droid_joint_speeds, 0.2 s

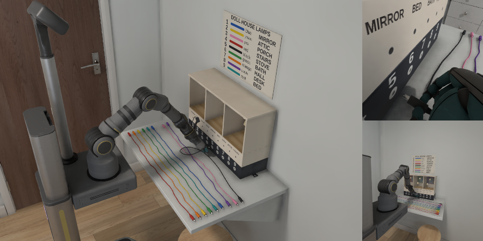R joints -4 52 11 90 -74 43 171, 603 22 25, 51 15 -85, 1 -98 -17, 1, tips 16 29 90, 15 48 91, 5 38 52. Torso joints 558. Base. Camera -234 -1272 1189, 40 74 -54, 88 -47 0

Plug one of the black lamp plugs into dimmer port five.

[0.00, 0.00, 0.00, 0.00, 0.00, 0.00, 0.00, 1.00, 0.000, 0.000, 0.000, 0.000, 0.000, 0.000, 0.000, 0.000, 0.000, 0.000, 0.000, 0.000, 0.00]
